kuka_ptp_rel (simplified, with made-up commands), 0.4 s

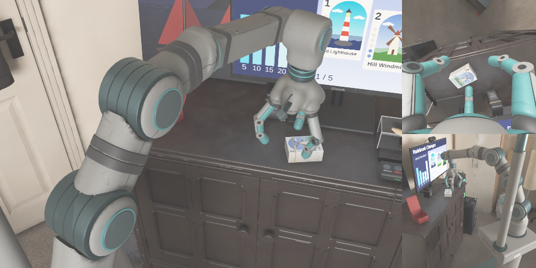R joints -25 27 8 70 2 78 -68, 608 209 109, -6 2 -100, -4 100 2, 99, tips 0 -60 179, 51 30 179, -51 30 179. Camera 53 -435 862, 33 68 -66, 88 -48 -5

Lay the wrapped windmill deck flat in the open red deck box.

PTP_REL {A1 -2.29, A2 7.93, A3 -1.30, A4 -7.93, A5 0.39, A6 1.50, A7 1.75}
GRIP(99.8)
